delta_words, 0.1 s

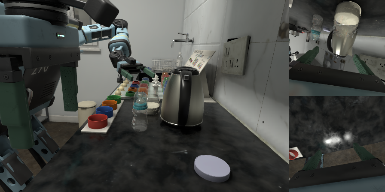R -125 97 223, 0 100 0, -6 0 -100, 102. L -6 124 742, 61 28 -74, 77 -1 64, 110. Base. Camera 276, 1 27 96, 100 -3 0

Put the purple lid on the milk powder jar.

R left 7 down 12 near 15 tipaway 1 cw 1 close 2 L right 2 down 19 away 5 B500500500
